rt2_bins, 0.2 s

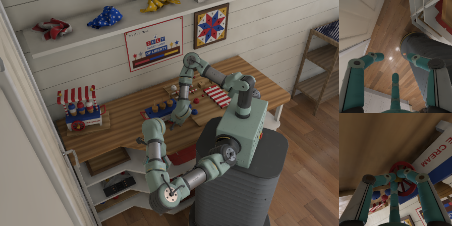R 459 -169 46, 41 -42 -81, 72 -40 57, 9, tips 0 -7 142, 14 4 145, -14 4 145. L 304 338 278, 0 0 -100, 42 -91 0, 60, tips 0 38 147, 33 -18 146, -33 -19 147. Base. Camera -163 1065 1395, 35 -64 -68, -90 -44 -4

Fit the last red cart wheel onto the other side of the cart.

0 132 125 128 127 127 128 255 128 128 128 128 128 128 128 128 128 128 128 128 128 128 128 148 128 128 128 128 128 128 128 128 128 128 128 128
